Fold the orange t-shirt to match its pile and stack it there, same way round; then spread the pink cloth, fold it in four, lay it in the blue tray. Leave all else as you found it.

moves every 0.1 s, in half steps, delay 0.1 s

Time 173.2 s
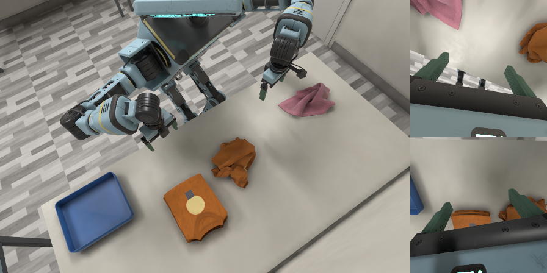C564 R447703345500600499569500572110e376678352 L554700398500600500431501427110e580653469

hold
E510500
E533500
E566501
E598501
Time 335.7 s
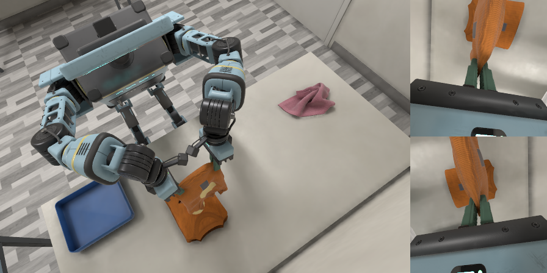C564 R468677289531595490553474419008e382649318 L496677309496595468448525581007e508652398

B500483500
B500486500
B500489501
B500493501
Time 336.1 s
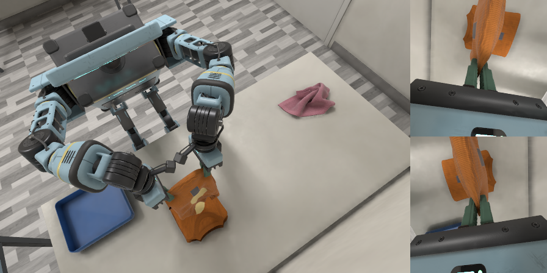C564 R461677284531595490553474419008e375649314 L489677304496595468448525581007e501652394

hold
hold
hold
hold
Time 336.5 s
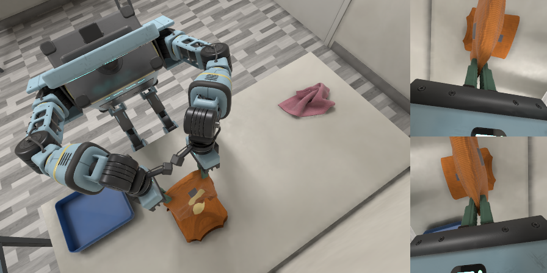C564 R460677284531595490553474419008e374649313 L488677304496595468447525581007e499652393

hold
hold
hold
hold
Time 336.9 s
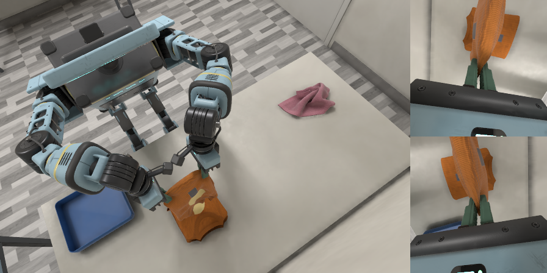C564 R460677284531595490553474419008e374649313 L488677304496595468447525581007e499652393

hold
R507500485493500496500 L507500485493500496500
R513502473488500492500 L515502474488500492500
R515504467487500491500 L518502469487500491500
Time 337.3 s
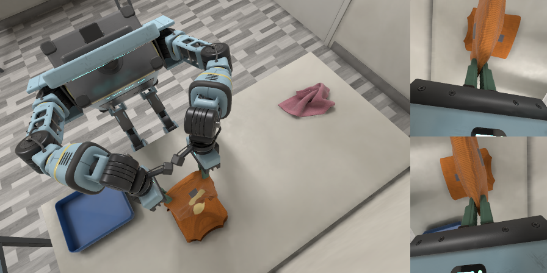C564 R461677283532594488552472419008e374649313 L489677303497594466448528581007e499652393

R516502465485500490500 L516502468485500490500
R516500468485502490500 L516502468485500490500
R515502469486502489500 L517502470485500490500
R515506469486500489500 L517504470485500490500
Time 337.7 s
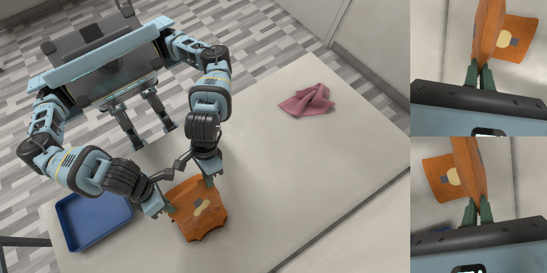C564 R464677275538590479550461423008e374650312 L492677296504590457450539577007e499653392

R516508468487500491500 L517506470485502493500
R518512469488500492500 L517512470487502494500
R518516471488500492500 L518516471488500492500
R518518471488500492500 L518518471487498491500e502508497
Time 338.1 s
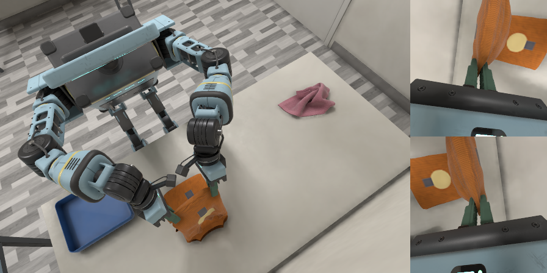C564 R468679268544585470547450427008e374653311 L496679289508585448453550573007e499656391

R517516473488500492500 L517516473488500492500e501504498
R510510485492500495500 L511508483493500496500e500504500
R503502495 L503502495e501504498
hold
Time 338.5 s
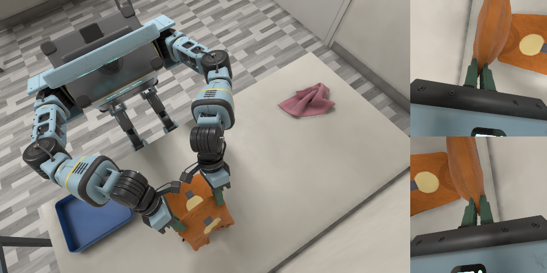C564 R471682263548580464544443431008e375655311 L500682284513580442456557569007e499657390

hold
L502500501498500499500
hold
hold
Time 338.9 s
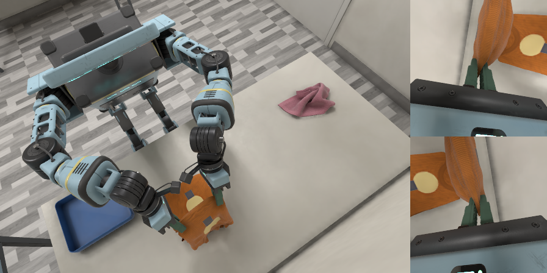C564 R471683263548580464544443431008e375656310 L499682284513580441456557569007e499658390

hold
hold
hold
hold
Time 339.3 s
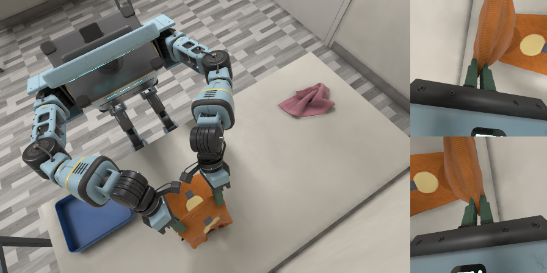C564 R471682263548580464544443431008e375655310 L500682284513580441456558569007e500658390

hold
hold
hold
hold
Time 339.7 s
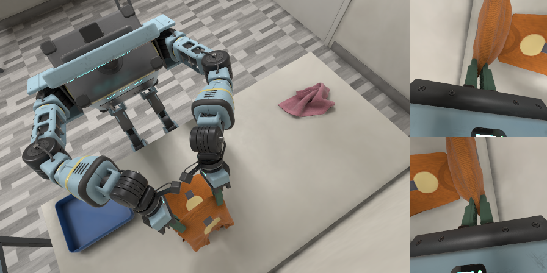C564 R471682263548580464544443431008e375655310 L500682284513580441456558569007e500658390

hold
hold
hold
hold
